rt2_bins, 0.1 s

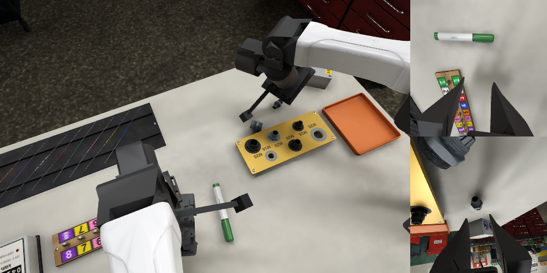R 502 -171 46, 15 -59 -79, 97 25 0, 39. L 321 210 99, 0 -1 -100, -88 47 -1, 51. Camera 241 217 612, 42 -23 -88, -52 -85 -3

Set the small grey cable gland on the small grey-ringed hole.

0 129 128 127 128 127 128 123 128 128 128 128 128 128 82
